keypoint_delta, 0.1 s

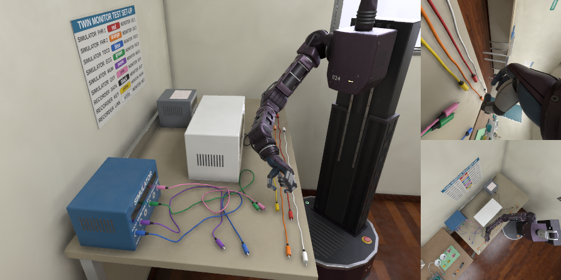R 193 599 703, -28 65 -70, 93 -1 -37, 12, tips 15 22 90, 14 57 91, 5 37 62, -8 34 55, -18 33 50. Base. Camera 666, -2 49 87, 100 4 0

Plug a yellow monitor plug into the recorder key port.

R499503499497499502505499499t500500500i500500500m500499500r500500500l500500500 B500500500
